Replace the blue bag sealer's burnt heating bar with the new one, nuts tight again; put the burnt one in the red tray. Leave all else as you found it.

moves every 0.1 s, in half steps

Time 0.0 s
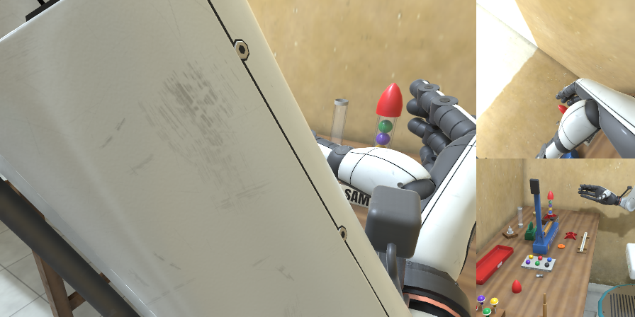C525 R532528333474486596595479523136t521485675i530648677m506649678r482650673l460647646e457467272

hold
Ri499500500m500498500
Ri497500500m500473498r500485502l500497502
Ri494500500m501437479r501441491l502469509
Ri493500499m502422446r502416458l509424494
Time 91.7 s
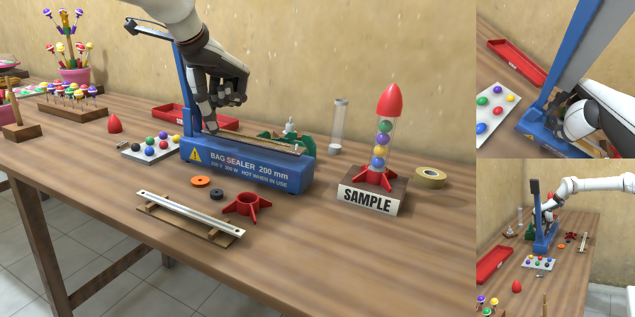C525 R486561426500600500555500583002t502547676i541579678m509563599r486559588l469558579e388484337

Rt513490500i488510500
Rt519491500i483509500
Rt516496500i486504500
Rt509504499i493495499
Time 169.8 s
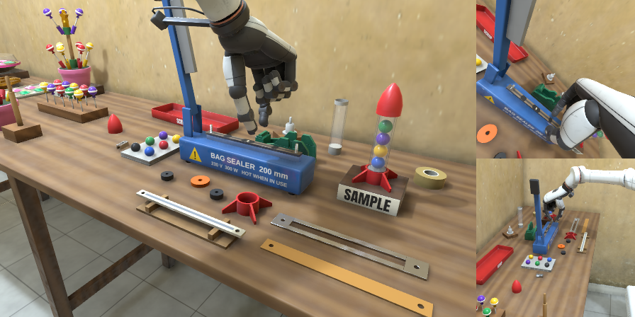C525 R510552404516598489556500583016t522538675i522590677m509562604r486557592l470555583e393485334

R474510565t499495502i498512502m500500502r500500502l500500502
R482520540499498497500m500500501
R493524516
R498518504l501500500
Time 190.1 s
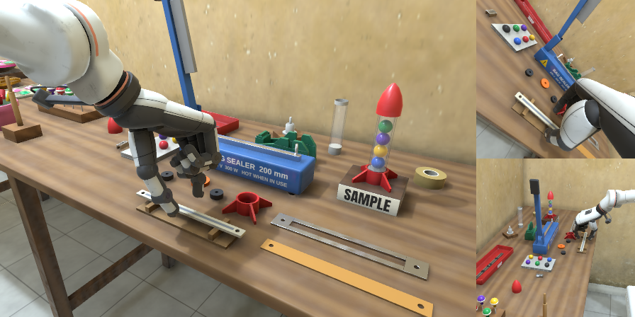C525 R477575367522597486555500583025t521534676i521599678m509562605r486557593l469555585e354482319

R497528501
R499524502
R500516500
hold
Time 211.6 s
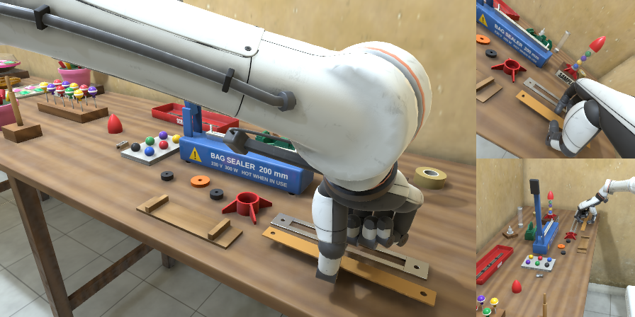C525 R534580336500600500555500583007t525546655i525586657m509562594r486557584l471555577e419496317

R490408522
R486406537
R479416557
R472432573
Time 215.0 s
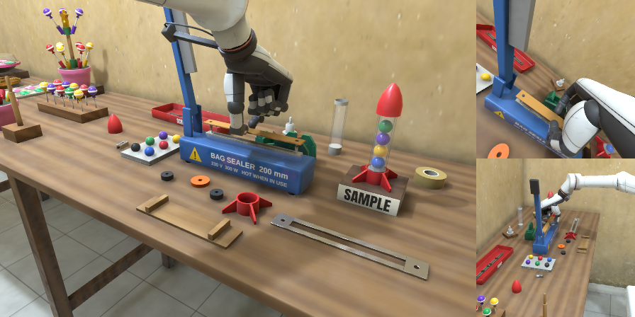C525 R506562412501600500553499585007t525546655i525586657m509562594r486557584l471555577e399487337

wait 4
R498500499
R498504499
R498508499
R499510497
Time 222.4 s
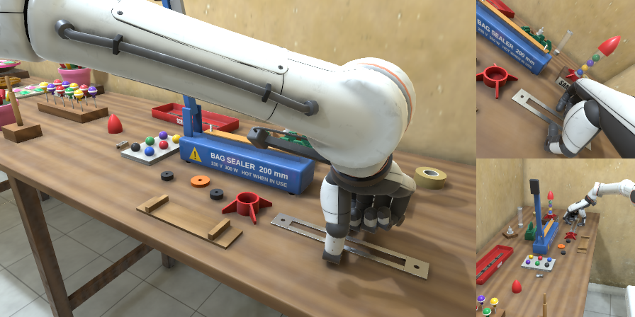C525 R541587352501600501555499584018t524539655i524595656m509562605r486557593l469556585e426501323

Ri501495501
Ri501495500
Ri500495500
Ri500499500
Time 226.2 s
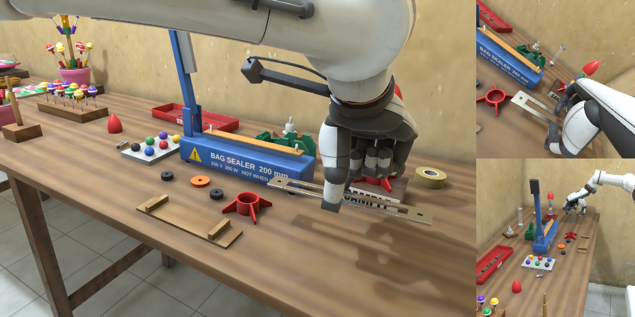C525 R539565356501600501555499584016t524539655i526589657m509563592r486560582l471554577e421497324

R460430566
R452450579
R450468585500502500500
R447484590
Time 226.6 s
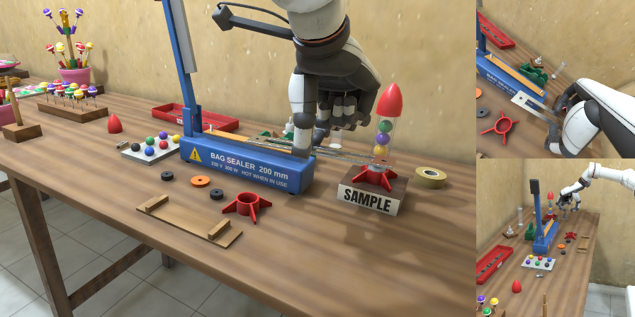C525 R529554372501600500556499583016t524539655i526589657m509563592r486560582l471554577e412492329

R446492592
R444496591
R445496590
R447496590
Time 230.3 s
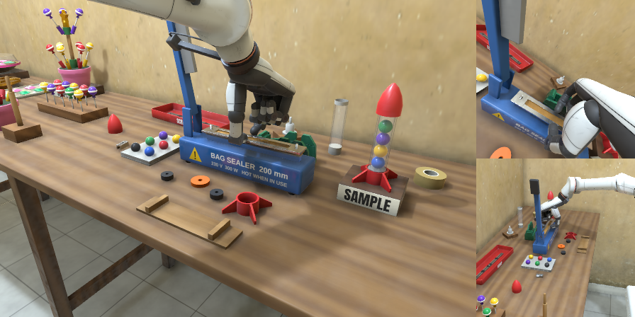C525 R507567412498600503557498582016t524539655i526589657m509563592r486560582l471554577e401488338

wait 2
R499498497t501507498i501494498l500500501
Rt500501500i500499500l500500501
Rt500499500i500501500l501500500
Rt500498500i500502500l501500500
Rt500497500i500503500
Rt499495500i499507500m500499503r500499502l500500502
Rt499494499i498509499m500499508r499500505
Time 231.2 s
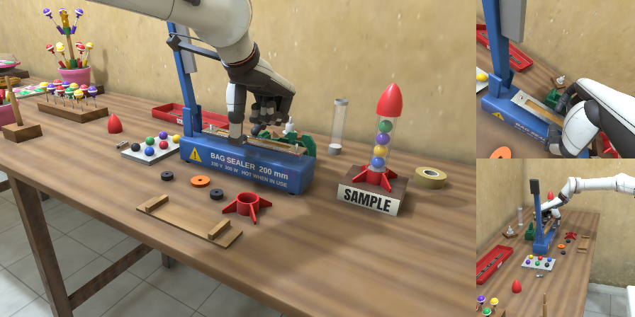C525 R507567412498600503557498582020t524536655i526593657m509563592r486560582l470554577e401488338

Rt499497499i498507499m500500509r500497508l500501506
Rm500500509
Rm500500506r500498505
Rr500500503l501501502
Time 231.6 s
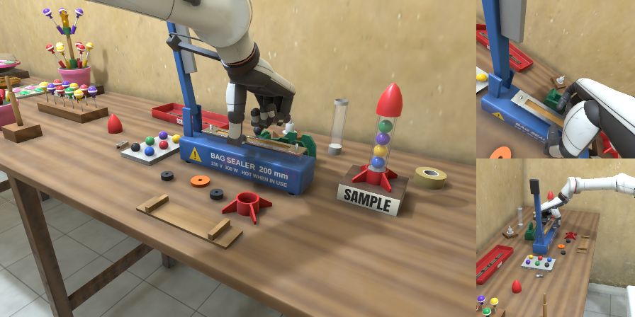C525 R507567412498600503557498582027t523533654i524600656m509562603r486557590l470554583e401488338

Rm500500502r500500503
R498492499l500501501
R498482499
R498470499r500500501
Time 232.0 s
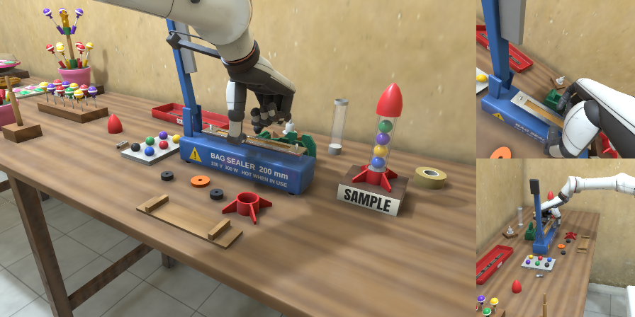C525 R507565412498600503557498582026t523533654i524600656m509562605r486557593l469555584e400488338

R498460499
R498460499
R498468499
R498480499
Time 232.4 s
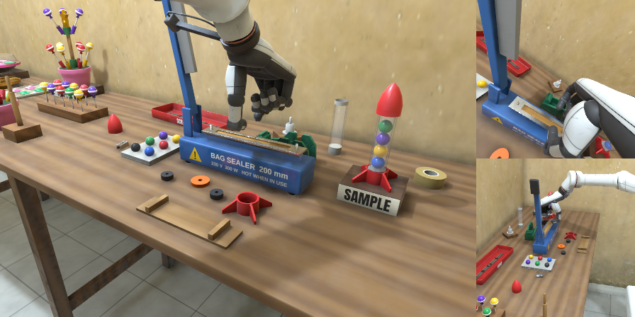C525 R507558412498600503557498582026t523533654i524600656m509562605r486557594l469556584e400487337

R498488499
hold
hold
hold
Rt500499502i499501503
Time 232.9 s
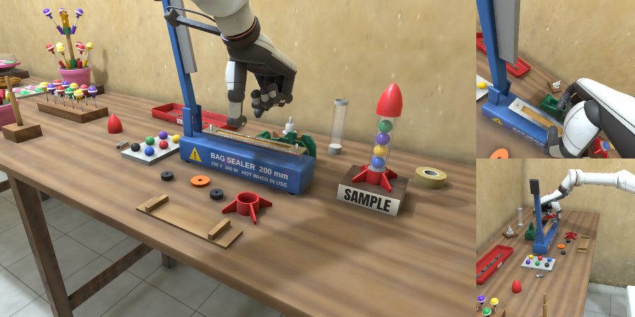C525 R507557412498600503557498582026t523533654i524600656m509562605r486557594l469556584e400487337

Rt501492511i498511513
Rt501475521i497529521
Rt503462519i499540516
Rt498461509i501533506
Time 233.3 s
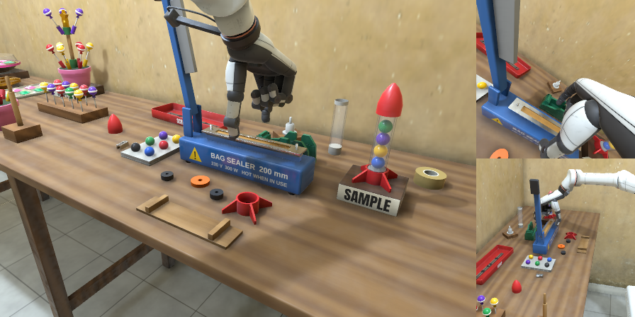C525 R507557412498600503557498582076t525502677i521637678m509562605r486557594l469556584e400487337

Ri501515500
Rt497489498i501506499
Ri500502499
hold
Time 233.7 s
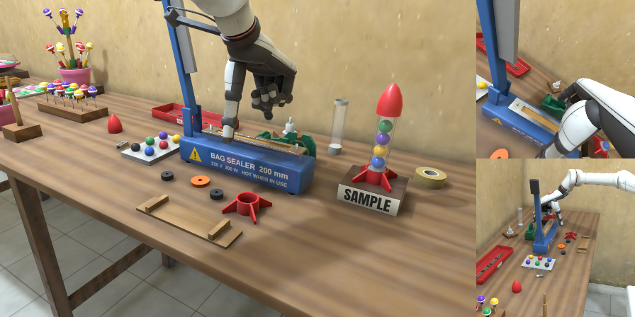C525 R507557412498600503557498582098t522485675i522646677m509562605r486557594l469556584e400487337

hold
hold
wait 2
R498490499t500510502i500497500
R498478499t500516502i500492500
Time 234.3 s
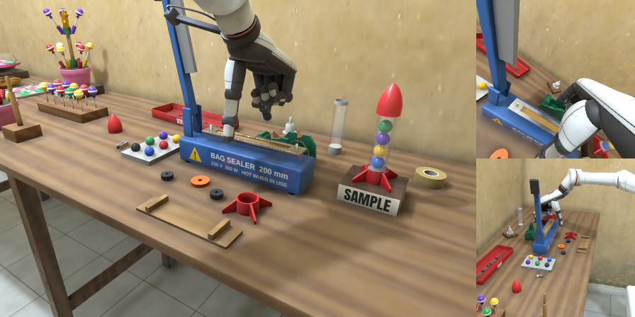C525 R507555412498600503557498582089t522490676i522638679m509562605r486557594l469556584e400487337

R495466498t500516501i500492500
R488462497t499511500i499494499
R470468493t499510500i499493499
R449478491498498499500t500511500i500491500
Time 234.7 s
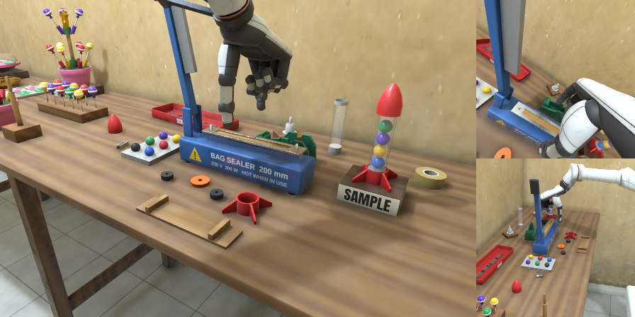C525 R503549411498600503557498582068t521506677i521628678m509562605r486557594l469556584e397486336

R435488489t500510500i500491500
R429494486t500509500i500490500
R428498486498498499500t500509500i500491500
R428498486t500509500i500490500
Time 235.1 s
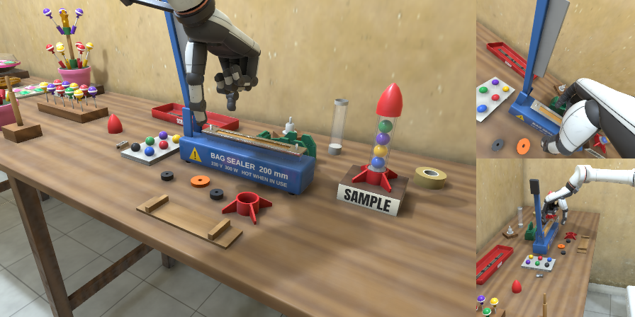C525 R488548408500600502556498583050t521518677i521616679m509562605r486557594l469556584e383482331

R429502486t500509500i500489500
R431506487497498501500t500509500i500488500
R435514489t500509500i500488500
R441522489t500509500i500493500
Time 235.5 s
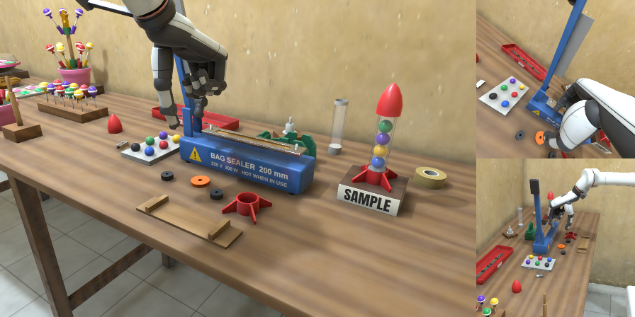C525 R473550406500600501555499584032t521529677i521603679m509562605r486557594l469556584e371481324

R449532491497500501500t500503500i500495500
R458538492t500500499i500497499
R467542494t500502499
R474544495499498502500t500502500
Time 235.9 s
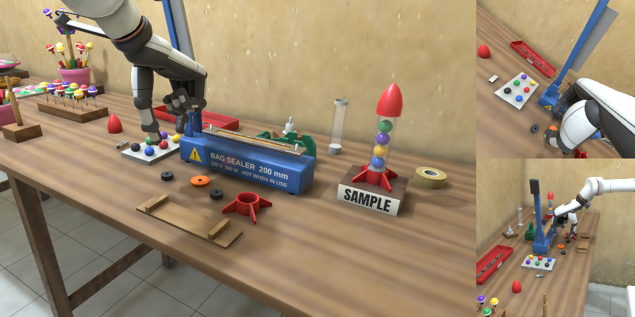C525 R465559404500600500555499584027t521532676i522599678m509562605r486557594l469556584e364481320

R482548496
R488546497
R493542497500500500500
R495536498
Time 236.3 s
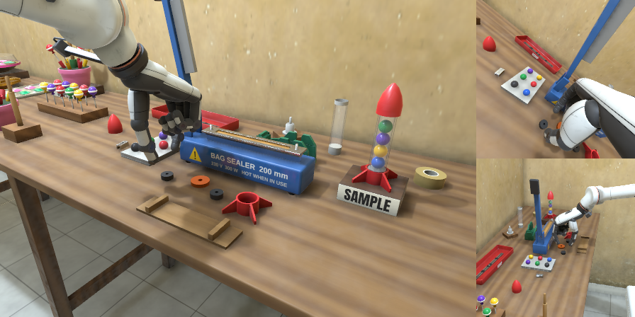C525 R462569404500600500554500584026t521533677i522599678m509562605r486557594l469556584e363481320

R498530499
R498522499
R498512499
hold
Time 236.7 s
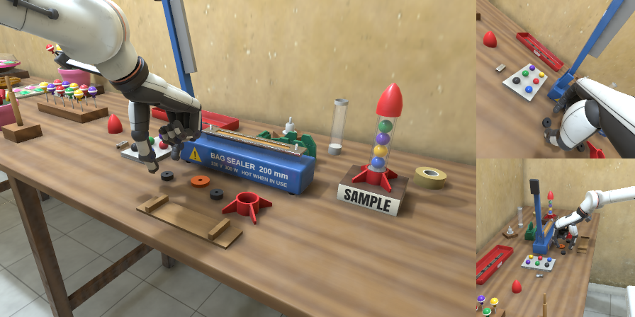C525 R462573404500600500554500584026t521533677i522599678m509562605r486557594l469556584e364481320

hold
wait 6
R502500501
hold
hold
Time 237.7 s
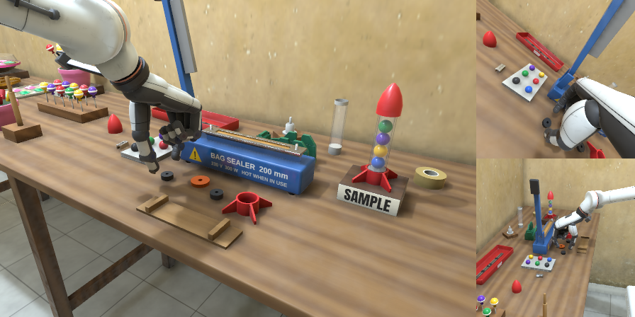C525 R462573404500600500554500584026t521533677i522599678m509562605r486557594l469556584e364481320

hold
R501508503
R502520505
R503528503
R502526501
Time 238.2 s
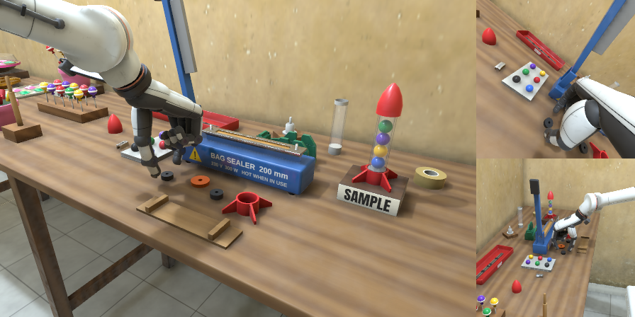C525 R463577405500600500554500584026t521533677i522599678m509562605r486557594l469556584e366481322

R500524500
R500520500
R498512499
hold
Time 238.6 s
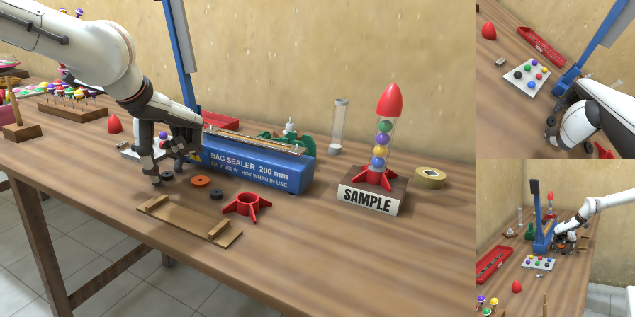C525 R463581405500600500554500584025t521533677i522599678m509562605r486557594l469556584e368480322

hold
Rt500505500i499496500
hold
Rt500506500i500496500
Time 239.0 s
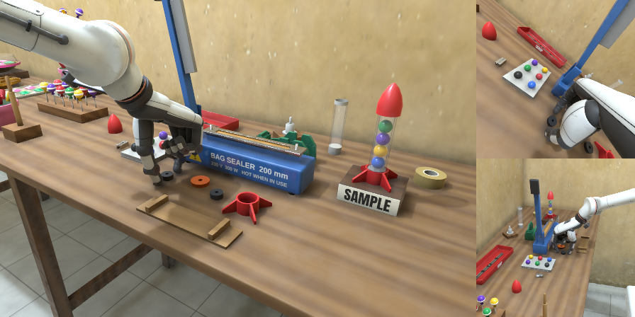C525 R463581405500600500554500584021t521537677i521596678m509562605r486557594l469556584e367480322

Rt500506500i500495500
hold
Rt500506499i500496500
Rt500506499i500495500
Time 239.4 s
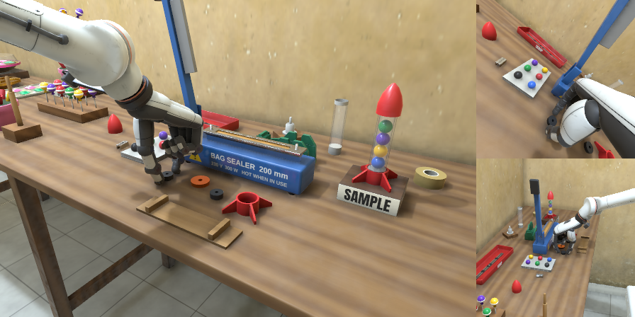C525 R463581405500600500554500584014t521542677i522592678m509562605r486557594l469556584e367480322

Ri500495500
Rt500503500i500495500
Rt500503500i501494500
Rt500501500i500496499
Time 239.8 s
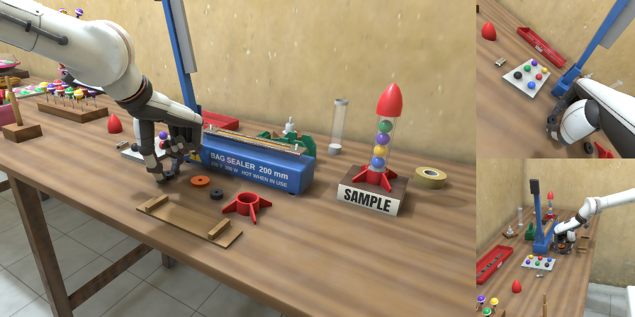C525 R463581405500600500554499584009t521545677i522589679m509562605r486557594l469556584e367480322

Rt501505499i501493498m500500498r500500497l501500498
Rt501508497i501490496m500500495r500500496l501501496
Rt501509497r500500496
Rt501511497i502490497m500500495r500500496l501501496
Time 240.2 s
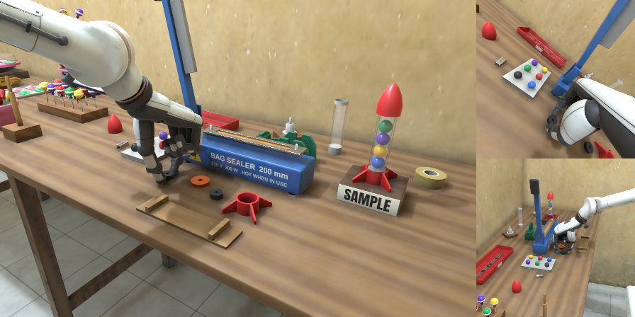C525 R463581405500600500554500584009t521545676i522587677m509562601r486557590l470556581e367480322

Ri501491498m500500496r500500496l501501497
Rm500500496r500500496l501501497
Rt501510498m500500496r500501496l500501497
Rm500500496r500501496l500501497
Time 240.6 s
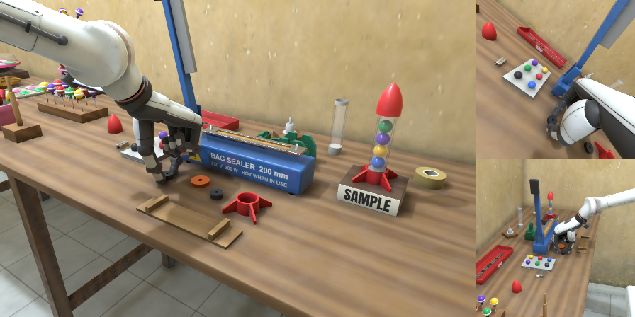C525 R463581405500600500554500584009t521545676i522587678m509562596r486558585l470558576e367480322

R501492498m500500496r499501496l500501497
R500476500m500500496r499501496l500501497
R502454501m500500496
R500436500
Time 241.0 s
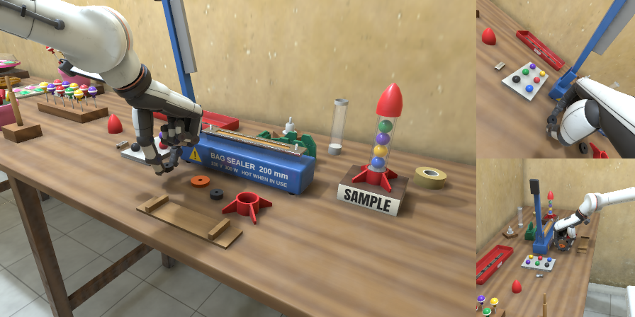C525 R463574405500600500554500584009t521545676i522588678m509563591r486559581l469559573e366481321

R503420499m500501497r500502499l500500499
R506406501
R516400503
R527404503
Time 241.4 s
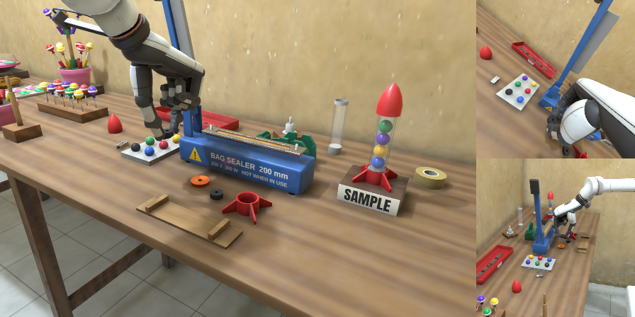C525 R465554405501600500554499584009t521545676i522588678m509564589r486560580l469559572e363481320

R548424510
R572456521
R579484539
R567498562500502500500
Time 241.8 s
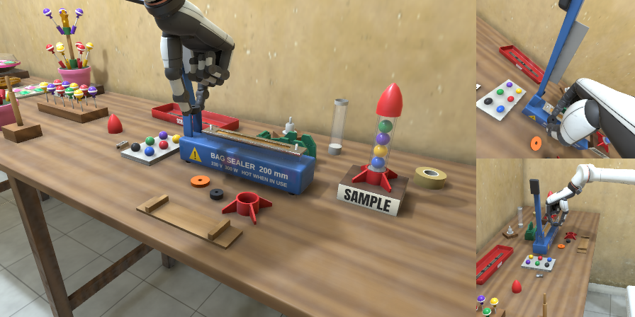C525 R480546411499600500554501584009t521545676i522588678m509564588r486560580l469559572e375481327

R546504575
R530510575
R517518556
R507524529
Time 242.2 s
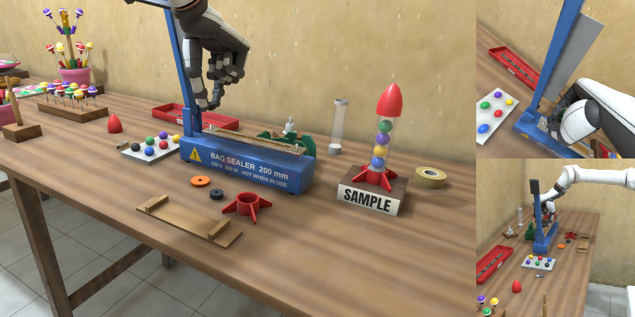C525 R486549425499600499555501583009t521545676i522588678m509564588r486560580l469559572e387483336

R500522511
hold
hold
hold
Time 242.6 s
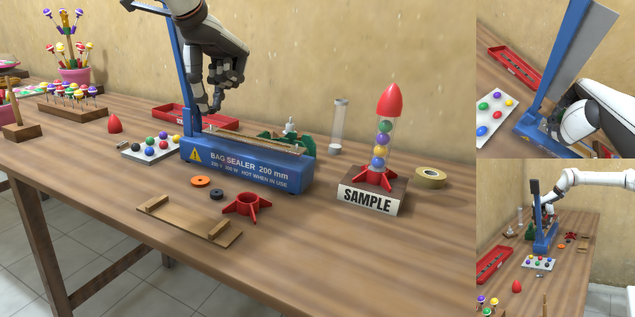C525 R486551426500600500555500583009t521545676i522588678m509564588r486560580l469559572e387483336

hold
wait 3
R498500499
R499504497
R499508497
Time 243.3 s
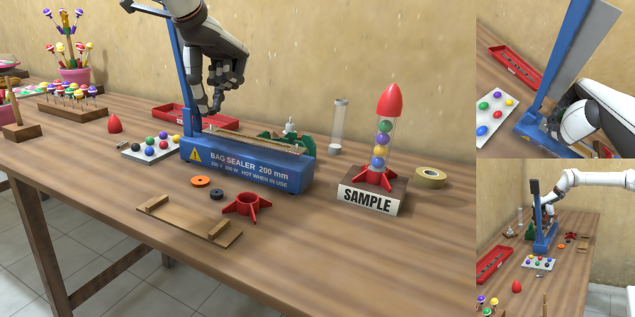C525 R486552426500600500555500583009t521545676i522588678m509564588r486560580l469559572e387483336

R499510497
R499508497
R499508497
R499508497
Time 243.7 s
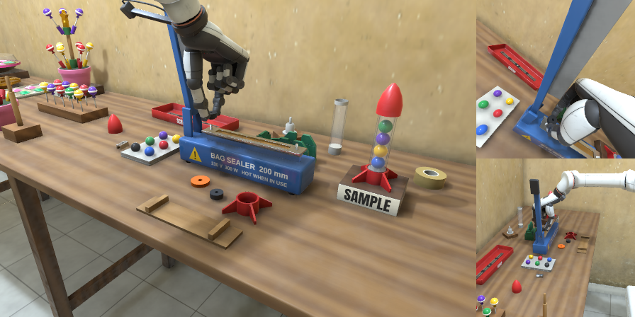C525 R486554426500600500555500583009t521545676i522588678m509564588r486560580l469559572e387483336

R499508497
R498508499
R498508499
R498508499
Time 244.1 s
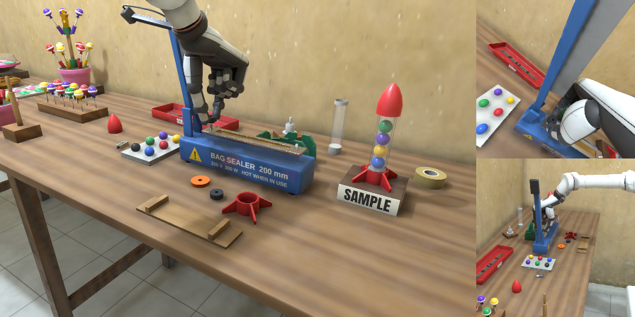C525 R485556426500600500555500583009t521545676i522588678m509564588r486560580l469559572e387483336

R501508498
R498510499
R498510499
R498508499
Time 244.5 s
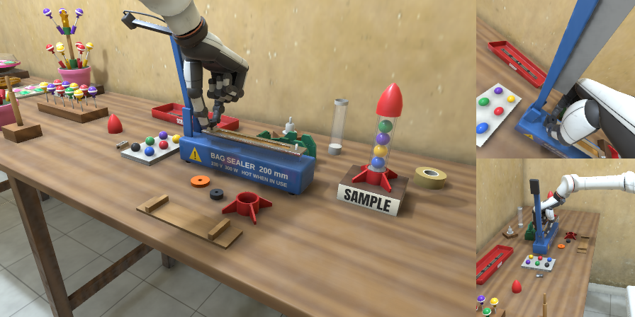C525 R485559426500600500555500583009t521545676i522588678m509564588r486560580l469559572e387483336

R501506498
R499506497
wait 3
Rt501505499i501495499
Rt500499500i500499500
Ri500501500
Rt500498500i500502500
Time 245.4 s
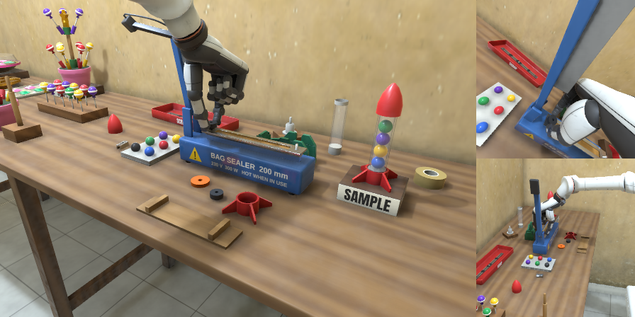C525 R485560426500600500555500583011t521544677i522589678m509564588r486560580l469559572e387483336

Rt500498500i500502500
Rt500497500i499503500
Rt500492500i499508500m500499506r500499502l501498504
Rr500497509l500498504
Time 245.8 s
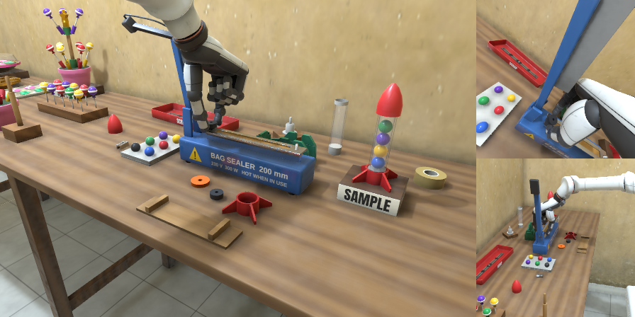C525 R485560425500600500555500583017t521540677i521593678m509563590r486560580l469559573e387483336

Rm500499511l501498508
Rm500499506r500499505l501499506
Rr500500503
Rm499500503r500500503l500500502
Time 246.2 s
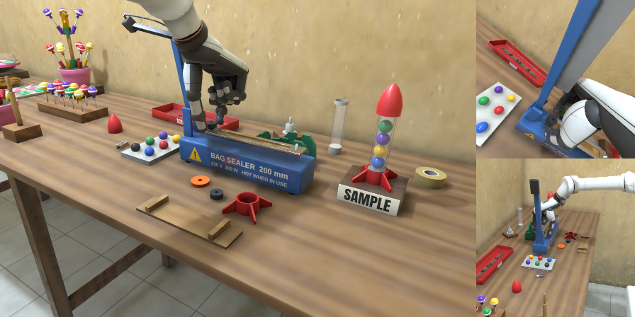C525 R485560425500600500555500583024t521535677i521599678m509562599r486557589l470556581e387483336

R500498500l500500503
R503500503m500500503r500500503
R503502503m500500503r500500503
Rm500500503l501499501
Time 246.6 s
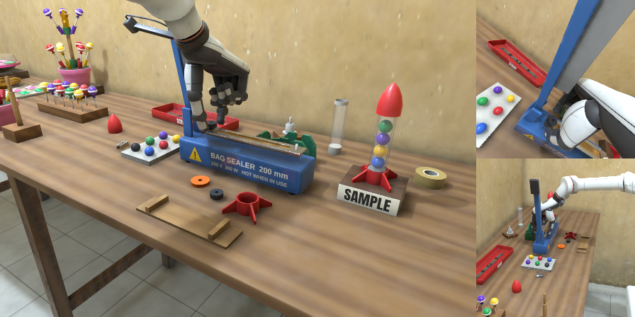C525 R486560426500600500555500583024t521535677i521599678m509561602r486557593l469556584e388484337

Rm500500503
Rm500501503
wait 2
Rt500505500i500493500
hold
